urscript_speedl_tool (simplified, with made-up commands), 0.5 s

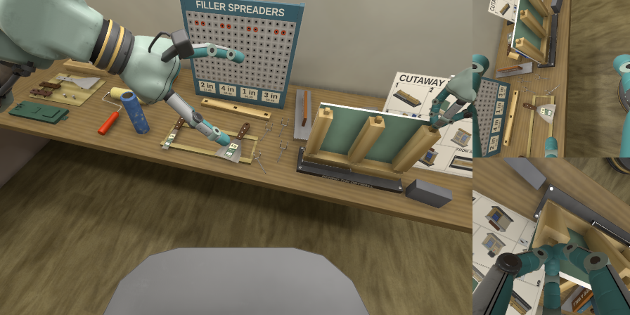R 542 420 451, 0 100 1, -97 -1 26, 0, tips 0 -5 147, 7 5 147, -7 5 148. L -39 250 321, 71 67 22, 20 10 -97, 142, tips 0 82 147, 71 -41 147, -71 -41 147. Base. Head 0 51. Camera 691, 0 78 62, 100 0 0

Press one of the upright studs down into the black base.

right: speedl(in_tool([0.003, 0.004, 0.049, 0.00, 0.00, 0.00]), a=5)
right: rq_move(255)
right: set_thumb([0.000, 0.003, -0.002])
right: set_index([-0.003, -0.002, -0.002])
right: set_middle([0.003, -0.002, -0.003])
left: speedl(in_tool([-0.003, -0.001, -0.003, 0.00, 0.00, 0.00]), a=5)
left: rq_move(0)
left: set_thumb([0.000, 0.000, 0.000])
left: set_index([0.000, 0.000, 0.000])
left: set_middle([0.000, 0.000, 0.000])
set_base([0.000, 0.000, 0.000])
set_head([0.00, 0.00])
